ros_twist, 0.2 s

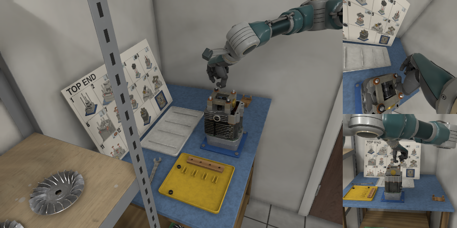R 534 -250 1026, 3 -3 -100, 75 -67 5, 8, tips 17 30 106, 18 63 108, 7 43 74, -10 40 66, -21 39 60. Base. Camera 307 493 1443, 41 -72 -57, -90 -43 -10

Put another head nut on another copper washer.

twist: {linear: {x: 0.003, y: 0.028, z: 0.087}, angular: {x: -0.03, y: 0.03, z: -0.15}}
gripper: {position: 0.006}
thumb: {thumb_x: -0.001, thumb_y: 0.014, thumb_z: -0.004}
index: {index_x: 0.001, index_y: -0.017, index_z: -0.005}
middle: {middle_x: 0.000, middle_y: 0.000, middle_z: 0.000}
ring: {ring_x: 0.000, ring_y: 0.000, ring_z: 0.000}
little: {little_x: -0.001, little_y: 0.000, little_z: -0.005}
cmd_vel: {linear: {x: 0.000, y: 0.000}, angular: {z: 0.00}}
